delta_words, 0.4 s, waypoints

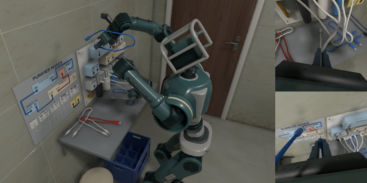R -200 393 1001, -67 68 30, 39 -2 92, 13. L -41 794 1133, -50 70 52, 80 15 57, 5. Base. Camera 1763, 1 56 83, 100 -1 0

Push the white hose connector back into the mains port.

R right 0 close 13 L left 38 up 65 near 17 tipnear 17 ccw 8 tipleft 5 close 5
